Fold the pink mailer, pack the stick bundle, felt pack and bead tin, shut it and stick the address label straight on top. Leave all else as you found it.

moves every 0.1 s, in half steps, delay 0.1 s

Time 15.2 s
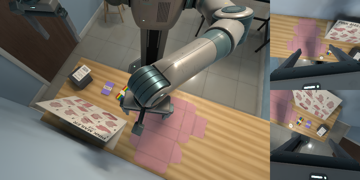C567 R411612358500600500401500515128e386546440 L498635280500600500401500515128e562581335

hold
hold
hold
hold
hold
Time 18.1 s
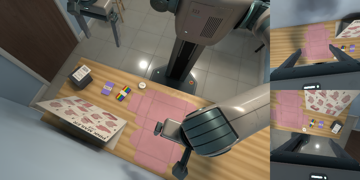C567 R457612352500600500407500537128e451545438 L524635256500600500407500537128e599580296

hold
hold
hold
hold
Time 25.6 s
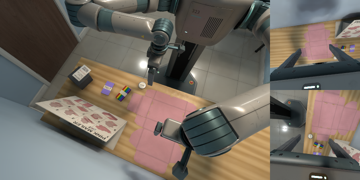C567 R512661340499600496462495408128e437595377 L524635256500600500407500537128e599580296

R615500453 L561512598502500500460e595476479
R630498448 L571516606508500498489e589482482
R632498448 L565536604514500496500e566498484
R630500448 L553560596518500493500
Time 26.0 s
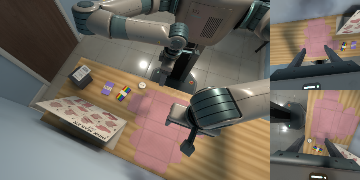C567 R530661332497600496462495408090e454591357 L533637272501600501407500537085e616576292

R621518449498500498500e609500411 L538590573522500491500
R611540451 L525612549524500491500
R583574464 L515624532524500491500
R551606477 L509628524522500491500
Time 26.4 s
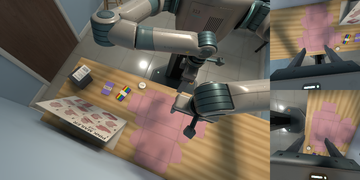C567 R550665323497600496462495408090e471593343 L539652283505599513407500537085e619585288

R520628491 L507628522522502491500e477590477
R504636496 L505628522522502491500e476586483
R498638500498500500500 L507626522520502493500
R498638500 L507626522520500493500
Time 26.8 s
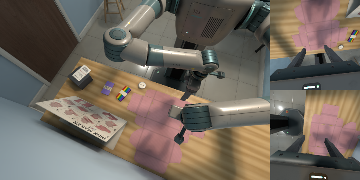C567 R554683321497600496462495408090e474603339 L540671286510596524407500538085e617596285

R498638500e502592490 L509626520520500493500
R500638500 L509628520520500493500
R498638500 L509628520518500493500
R498634500 L507628520514500494500
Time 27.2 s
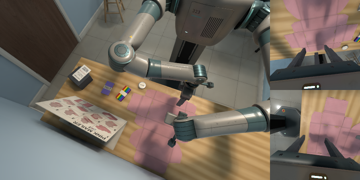C567 R554707320497600495462495408090e475619337 L541693289515592536407500538085e613612283

R498600500 L507626520508500496500e478586507
R500556502 L507626520e482582507
L508606516e484568508
L504582510e488554510
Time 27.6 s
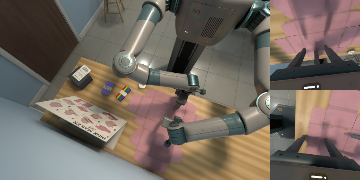C567 R554726320497600495462495408090e476633337 L543717292517589542407500538085e609630284

L502556504e488538508
L502548502e484534508
L500536502
hold
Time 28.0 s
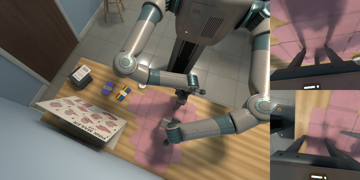C567 R554726320497600495462494408090e476633337 L543726293517589542408500538084e608634285

hold
hold
hold
hold
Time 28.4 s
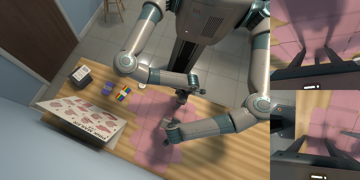C567 R554726320497600495462494408090e476633337 L543726293518589543408500538084e607635285

R496500498
R494500498 L500524502
hold
hold
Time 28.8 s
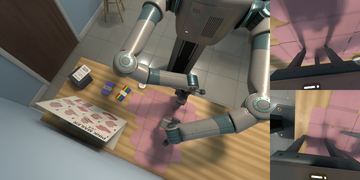C567 R554726320497600495462494408090e476633337 L543726293518589543408500538084e607635285

hold
R500510498
R500518496500500498500
R500518494
R496510490
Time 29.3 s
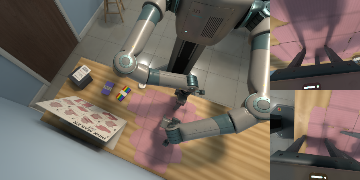C567 R554727320498600495462494408090e476634337 L543726293518589543408500538084e607635285

R493504482
R489504474
R491502476
R493500482498500500500
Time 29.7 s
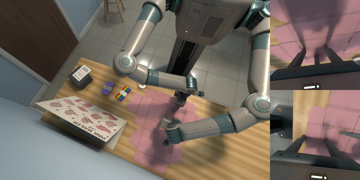C567 R553728318498600496462496408091e475635337 L543726293518589543408500538084e607635285

R492490484506500496500
R492480484516502492500e490484504
R491472480528502489500
R491470478532502485500
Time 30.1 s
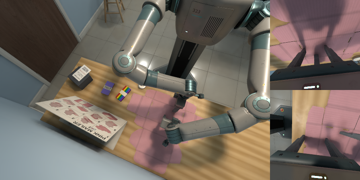C567 R553727317501600502462502407092e474634338 L543726292518589542408500538084e606635285

R491474478530500487500
R491480478520500489500 L504524506
R493488480510500494500
R494492488500502498500
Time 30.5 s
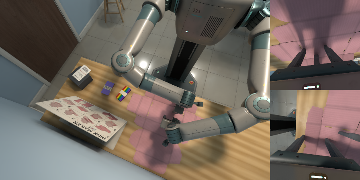C567 R552723316508597521463523410092e474634338 L543726292517589542408500538084e607634285

R504492508484502506500
R509494524468502513500
R511506528460500517500
R509522522460500517500
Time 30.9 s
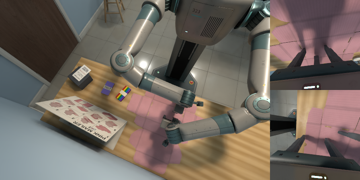C567 R552722316507598517462518409090e473633338 L543726292517589542408500538084e607634285

R506530508470500511500
R502530500480500507500e514504492
R500520498e508506496
Re508500496
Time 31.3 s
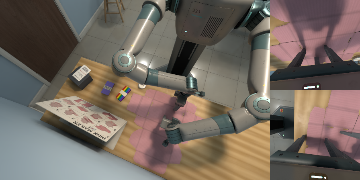C567 R553726319499600497462497408090e475632337 L543726292517589542408500538084e607634285

hold
hold
hold
hold
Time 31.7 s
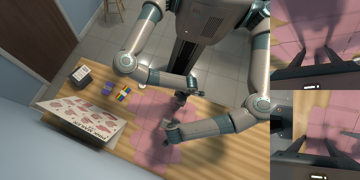C567 R553727319498600495462495408090e476632336 L543726292517589542408500538084e607634285

hold
R500502502
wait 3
R494498488
R491494478496500502500
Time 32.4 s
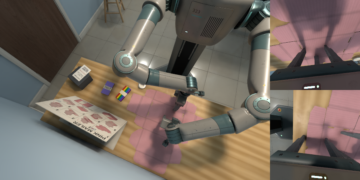C567 R553727319499600495462495408090e476632337 L543726292517589542408500538084e607634285

R489474474486500506500
R489452476474500511500
R485430466464500515500
R479420455457500519500
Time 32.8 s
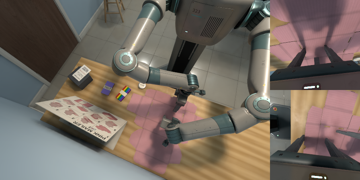C567 R552723316495599487462486408092e476629336 L543726292517589542408500538084e607634285

R474426437453500519500
R468440427453500519460
R474480439464502515460
R481516457476502511460
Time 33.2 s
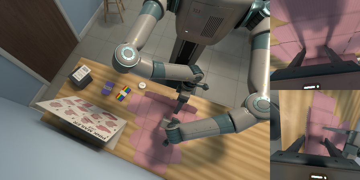C567 R548711307486592464465461415074e479620335 L543726292517589542408500538084e607634285

R483544460488500506471e508526496
R479558453496500502500
R479558451504500498500
R483554462510500496500
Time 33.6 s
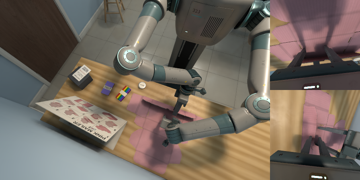C567 R546717300483589458466455418029e480622334 L543726292517589542408500538084e607634285

R487544472508500496500
hold
R489534480
hold
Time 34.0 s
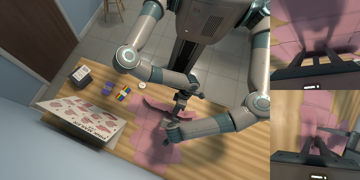C567 R545720298485592464465461415030e478624335 L543726292517590541408500538084e607635285

hold
hold
hold
hold
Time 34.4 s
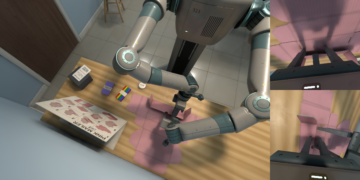C567 R544722297486592464465461415030e478625335 L543726292517589542408500538084e607635285

hold
R506484516
R517458544
R532444579e516470490
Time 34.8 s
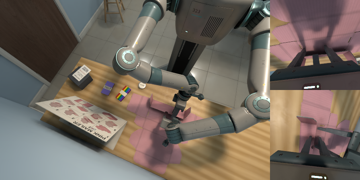C567 R545720298485592463465460415029e478625335 L543726292517589542408500538084e607635285

R537444601e524470489 Le498516502
R519440603500502500500
R491438596502510498500
R460452587506536490500
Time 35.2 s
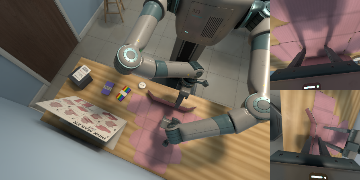C567 R549711313485591462464459416029e481620334 L543726292517589542408500538084e607634285

R438476580509564482500
R424496576513586476500
R418504574513596474470
R418506574513598474500e396532569
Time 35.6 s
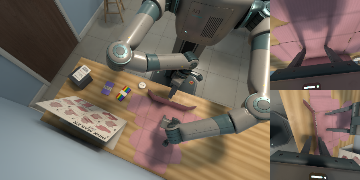C567 R540706327483594472433468433029e472620338 L543726292517589542408500538084e607634285

R418506574513596474500
R418510572513596474500
R420518568513596474500
R428542554513596474500
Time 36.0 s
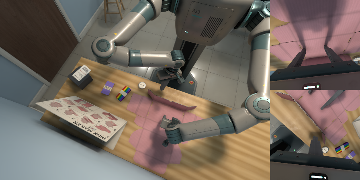C567 R526707339487598488403484479000e454626351 L543726292517589542408500538084e607634285

R441566538513594474500
R449590525511578478500e435574602
R458598515506556484500e454566585
R472574509504532492500
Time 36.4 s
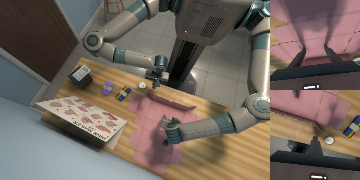C567 R515719345498600499404498529000e439636370 L543726292517589542408500538084e607634285

R486540506
hold
hold
hold
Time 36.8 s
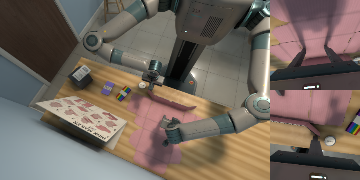C567 R512726346500600500408500538000e436642376 L543726292517589542408500538084e607634285

hold
hold
R502500498
hold
R504498498
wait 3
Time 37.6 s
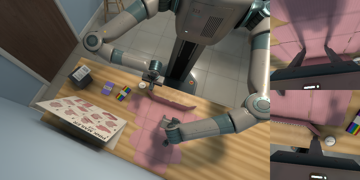C567 R513726346500600500408500538000e436642376 L543726292517589542408500538084e607634285

R483502474486500506500
R465504449472500511500
R452506435462500515500
R452502435462500515500
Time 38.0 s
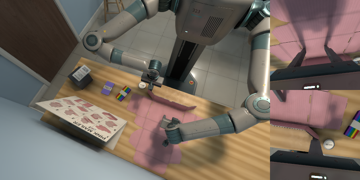C567 R509726341496600491408500538000e435642377 L543726292517589542408500538084e607634285

R460500431472500509500e490498516
R470498425484500502500e494490506
R488498420494500492500e500482492
R506498422504498486500e509488480
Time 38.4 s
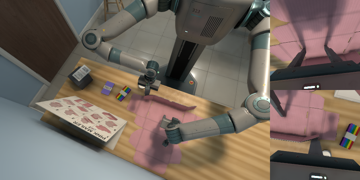C567 R503726329492597476407502538000e434642380 L543726292517589542408500538084e607634285

R528498429511498480500e517488466
R542498439517498478500e523494459
R553498451521498477500
R559498466521498477500
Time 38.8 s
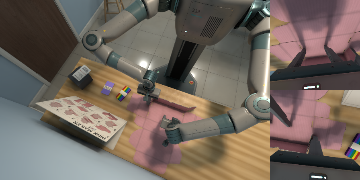C567 R507726318503598483408509537000e436640375 L543726292517589542408500538084e607634285

R567498478517498478500
R570500492511498482500
R574500504504500484500
R572500514500500488500
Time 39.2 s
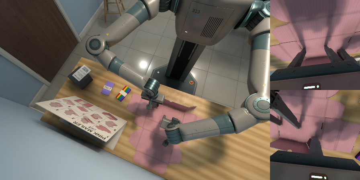C567 R518726315515599492409517537000e441641369 L543726292517589542408500538084e607634285

R552500515498500492500
R524498505
R485496470502500502500e508488486
R450494435504500508500e513474476
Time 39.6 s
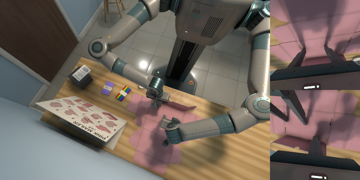C567 R525726316519598492410521537000e443644367 L543726292517589542408500538084e607634285

R418490426506500512500
R396488441506500514500
R379484467506500516500
R370486484506500516500
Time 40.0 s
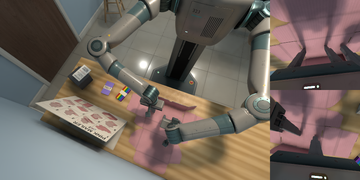C567 R512725305512599495408513538000e443639365 L543726292517589542408500538084e607634285

R366490496505500518500
R368498496508500516500e475476529
R383512477508500516500e494486506
R401520455506500516500e513492480
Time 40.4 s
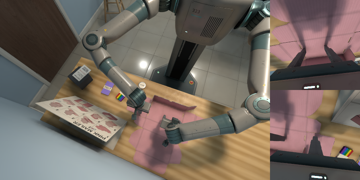C567 R490724304504600499408504538000e439635370 L543726292517589542408500538084e607634285

R437518456504500512500e521502471
R469510473
hold
hold
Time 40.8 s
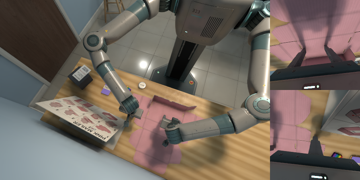C567 R479726298498600501408497538000e440634368 L543726292517589542408500538084e607634285

hold
hold
hold
R508510498500500502500
R512520496
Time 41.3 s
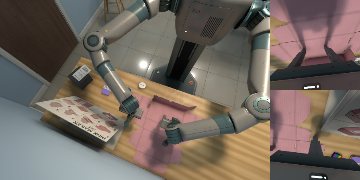C567 R479726298497600501408497538000e440634368 L543726292517589542408500538084e607634285

R514520494502500502500
R512512494
R518504493
R526502489
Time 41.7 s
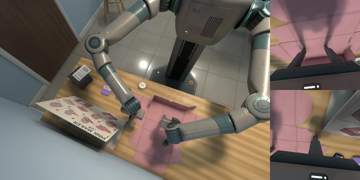C567 R480728298496600502408495538000e442636366 L543726292517589542408500538084e607634285

R526490489
R520476491
R524456491498500498500
R534442487
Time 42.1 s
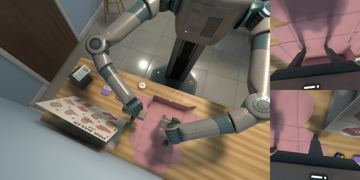C567 R482727297495600502408494538000e443635364 L543726292517589542408500538084e607634285

R551438479
R565442474
R579456466494500488500e525484469
R587480462493498480500
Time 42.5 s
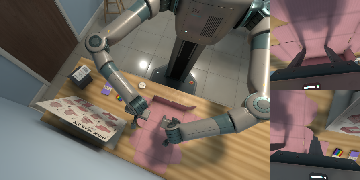C567 R488716294495600502408494539000e445630361 L543726292517589542408500538084e607634285

R581508464491500476500
R573522470489500476500
R559540478489500478500
R544552483491500480500
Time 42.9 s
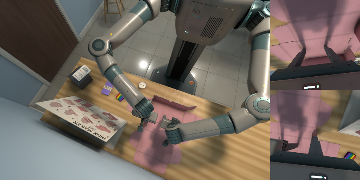C567 R502717288507600497408508538000e448632358 L543726292517589542408500538084e607634285

R528558489494500486500
R514556492496500492500
R506540498
R502514500500500498500 L504520506
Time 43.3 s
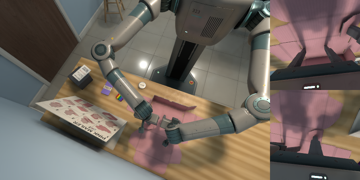C567 R507726286515599494409516538000e449640359 L543726292517589542408500538084e607634285

R496470506506500496500e500480494 L504502504
R492434510514498494500 L504478500
R500412514522498495500 L518444493494500502500
R517412520526498497500 L534406485488500506460
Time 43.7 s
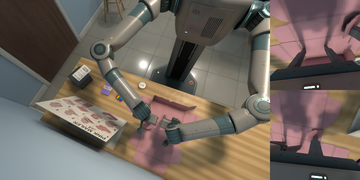C567 R505721287517598498409517538000e448639359 L543726292517589542408500538085e607634285

R535426527530498499500 L552386485482500507460e581408476
R545444529530496501500 L562390494482500509460e589404482
R545482531530496501500e549496453 L571414520482500507460e594420487
R545518533530496501540 L581444548484500508467e596436493
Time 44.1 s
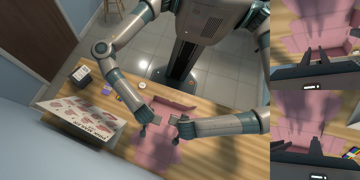C567 R511709291518597515409511539000e452632354 L551708290513594532408500538019e620620281

R543542535530498501540 L584466574484500506500
R543552537530498501540 L588482586484500508500
R541552537530498501540 L587488592484500508500
R539552535528498501540 L587492594484500508500
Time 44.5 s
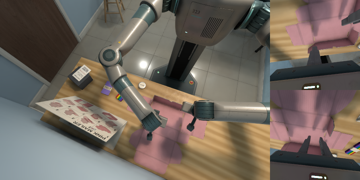C567 R518716297518593532408504539054e460636347 L565702301509597522408500538000e637609280

R529552525520498501517 L585504592484500506500
R516552514 L578522584484500506500
R504550506 L556560560484500506500e522524499
R498546502 L531594533482500507500e500558494
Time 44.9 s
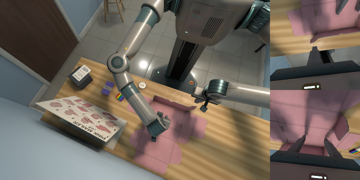C567 R522725300517589542408499538084e468643343 L578704316505599512408500538000e649606282

R498532502 L514618510482500507500e486580492
L504620500484500508500e482590493
L500588496488500506500
hold
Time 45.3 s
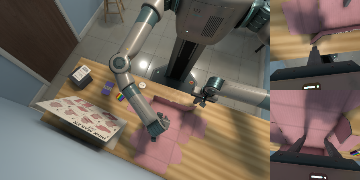C567 R522726300517589542408500538083e470645343 L581722318501600502407500538000e648617280

hold
hold
L500500500
hold
L496500484492500502500
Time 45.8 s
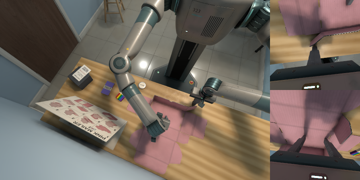C567 R522726300518589543408500538083e470645343 L581726318500600500408500538000e647621280

L487502456480500507500
L484504430468500513500
L486504420462500517500
L484500420468500515500e520508503
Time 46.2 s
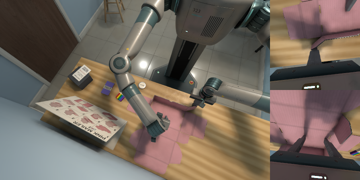C567 R522726300518589543408500538083e470645343 L580726312496600491408500538000e648622280

L474498423482500513500e516496502
L458498431496500510500
L444498442508502508500
L435498460518502507500
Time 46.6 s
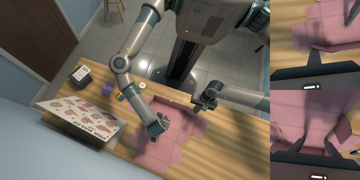C567 R522726300518589543408500538083e470645343 L576726299489597478408498538000e651622281

L429498476526502505500
L428498494530502503500
L430498510532502501500
L435498526528502503500e452504497
